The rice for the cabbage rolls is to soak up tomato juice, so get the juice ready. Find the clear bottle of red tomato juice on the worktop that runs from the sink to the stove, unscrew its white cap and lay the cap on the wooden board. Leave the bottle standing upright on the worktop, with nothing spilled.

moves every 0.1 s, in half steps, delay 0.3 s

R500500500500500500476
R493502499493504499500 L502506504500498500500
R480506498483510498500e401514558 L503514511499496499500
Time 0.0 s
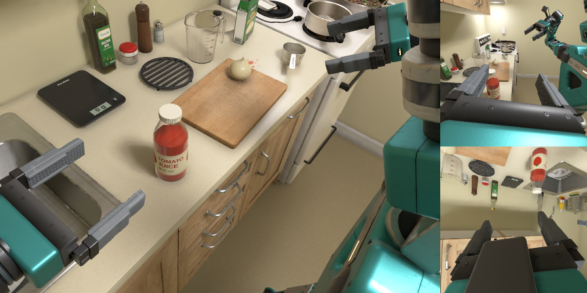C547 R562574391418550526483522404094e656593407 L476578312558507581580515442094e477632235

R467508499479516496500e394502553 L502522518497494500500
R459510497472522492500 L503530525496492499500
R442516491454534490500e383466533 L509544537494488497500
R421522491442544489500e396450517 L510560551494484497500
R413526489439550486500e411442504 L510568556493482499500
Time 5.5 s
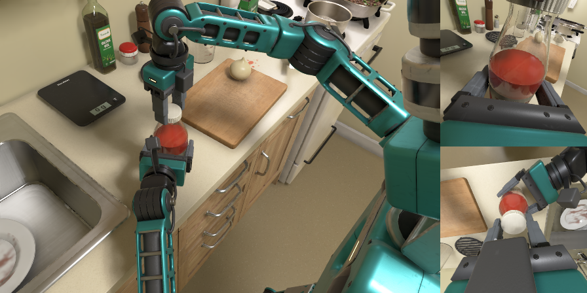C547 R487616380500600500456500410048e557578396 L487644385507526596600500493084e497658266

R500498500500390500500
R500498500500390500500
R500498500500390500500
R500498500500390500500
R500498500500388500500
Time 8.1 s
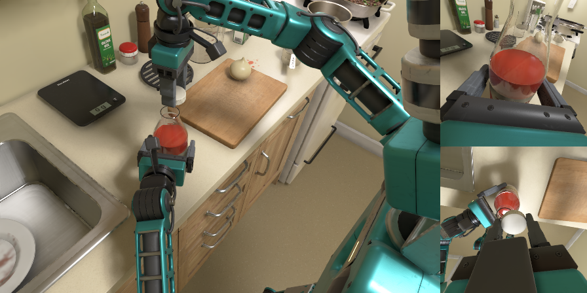C547 R489607387500600500530500595049e560573397 L487644385507526596600500493094e497658266

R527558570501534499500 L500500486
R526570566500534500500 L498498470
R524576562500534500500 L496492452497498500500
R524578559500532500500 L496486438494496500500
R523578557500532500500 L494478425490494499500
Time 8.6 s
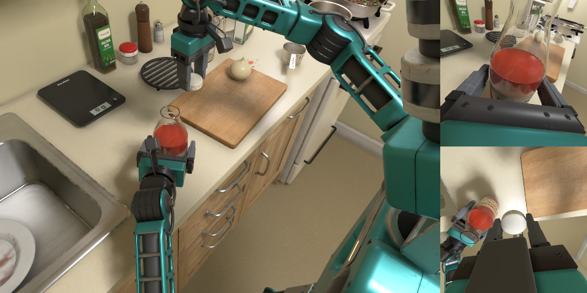C547 R498616408500600500559500581049e569578407 L487644384507526596600500493094e497659265

R523578557500532500500 L491470420484490499500
R521580556500530500500 L491464420479486499500
R520582552501528501500 L491460425476482499500
R517578541501522501500 L491462434477482501500
R510570524500516500500 L492468442479486499500
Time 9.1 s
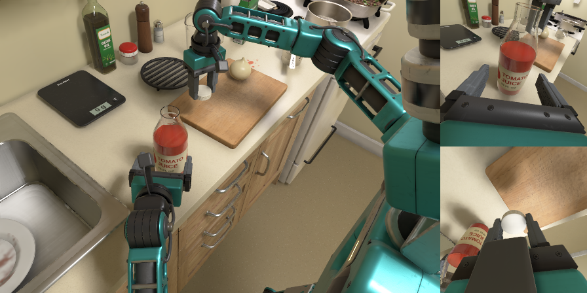C547 R504637425500600500581500558048e577589413 L485639366502533594600499498094e495657251

R506552514 L493474455484490499500
R503534506500504500500 L495480468489492500500
R501518501 L498490484
R500508500500500500522 L498498496
hold
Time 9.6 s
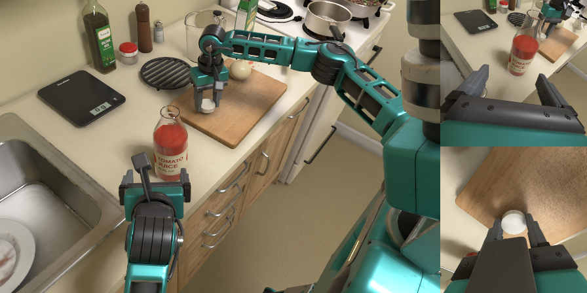C547 R508657434500600500590500543048e579598415 L483630349490551586599500512094e488650246

R500500500
hold
R500498500
hold
hold
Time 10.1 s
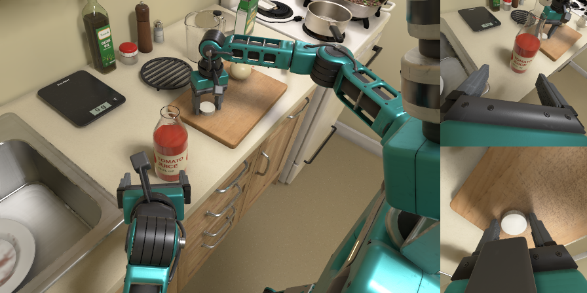C547 R508659435500600500591500542066e579599415 L483628347488553584599500514094e486648246

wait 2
R499474501506500506500
R497446500510500512500
R499426501516500518500
R499422501520500522524
R500428500522500526500 L500500500499500499500
R501436499522500526500
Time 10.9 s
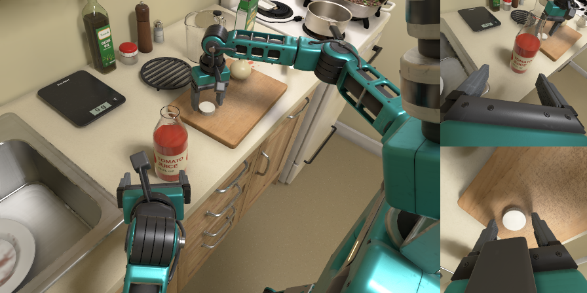C547 R508653435496600504591502542070e582596416 L483628347488553584599500514094e486648246

R500442500522500526500
R500446500520500525500
R501456499516500521500
R501468499512500514500
R500484500507500507500
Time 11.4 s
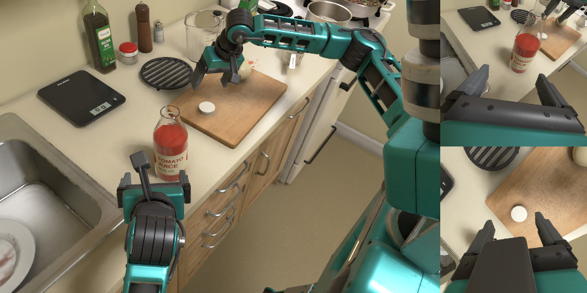C547 R508634435473593524589515544088e597590420 L483628347489553584599500514094e486648246

hold
hold
hold
hold
hold
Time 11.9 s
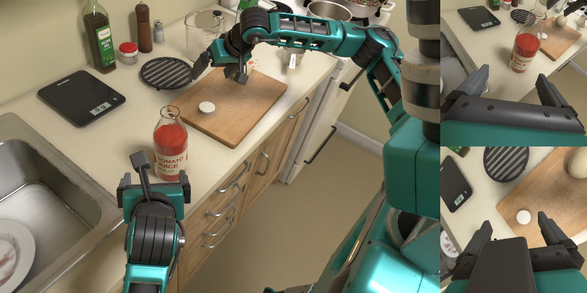C547 R508627435462586533587521545094e602588421 L483628347489553584599500514094e486648246

hold
hold
hold
hold
hold
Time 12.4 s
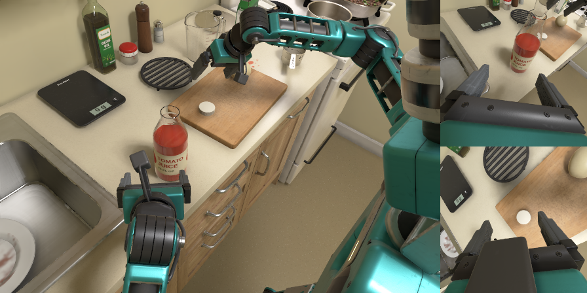C547 R508627435462587533587521545094e602588421 L483628347489553584599500514094e486648246

hold
hold
hold
hold
hold
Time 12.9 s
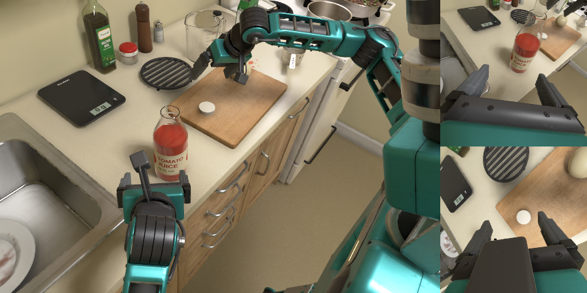C547 R508627435462587533587521545094e602588421 L483628347489553584599500514094e486648246

done
